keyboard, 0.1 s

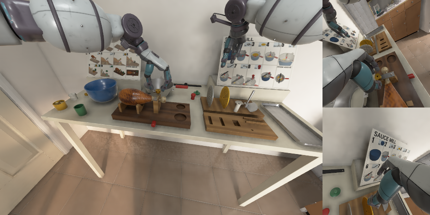R 369 150 624, 1 100 -1, 77 0 64, 59, tips 21 4 153, 21 112 155, 9 54 93. L -20 236 492, -5 100 -2, -100 -5 -3, 34, tips 21 -31 153, 34 -85 154, 9 -85 154. Base. Head 0 36. Camera 393, 0 59 80, 100 0 0

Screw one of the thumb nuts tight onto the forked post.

R> x1 L> s1 q8
